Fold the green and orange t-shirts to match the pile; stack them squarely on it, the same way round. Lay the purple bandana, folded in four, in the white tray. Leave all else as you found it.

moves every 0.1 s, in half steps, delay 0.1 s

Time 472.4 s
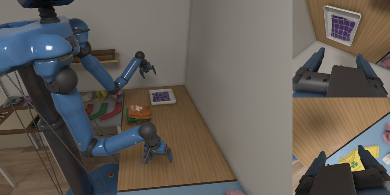C532 R513679386525596516592482466094e427657388 L503656585531588536406534499094e434649521

R500462500e497460501 L498460499e498460499
R500462500e497460501 L500460500e498460499
R498468499e494460501 L500468500e495462497
R498478499e494468501 L500480500e495472497
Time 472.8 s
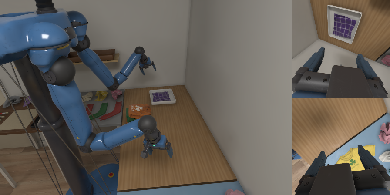C532 R513669386525596516592482466094e426646388 L503646585531588536406534499094e433637521

hold
L500498500
hold
L500496500
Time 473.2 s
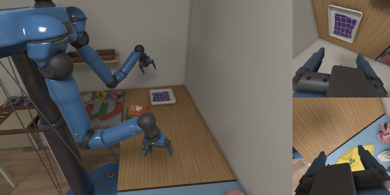C532 R512668386525596516592482466094e426644388 L503645585531588536406534499094e433636521

hold
hold
hold
hold
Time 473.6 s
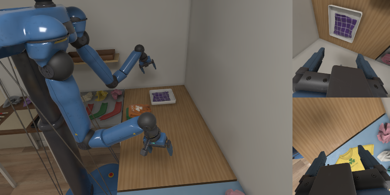C532 R513668386525596516592482466094e426644388 L503644585531588536406534499094e433636521

hold
hold
hold
hold
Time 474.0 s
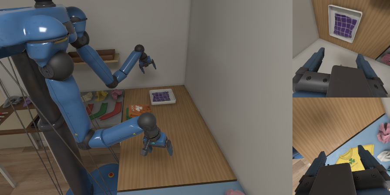C532 R513668386525596516592482466094e426644388 L503644585531588536406534499094e433636521

hold
hold
hold
hold
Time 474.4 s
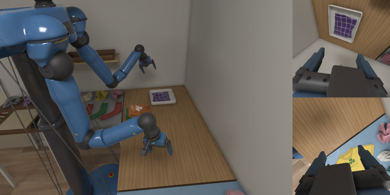C532 R513668386525596516592482466094e426644388 L503644585531588536406534499094e433636521

done
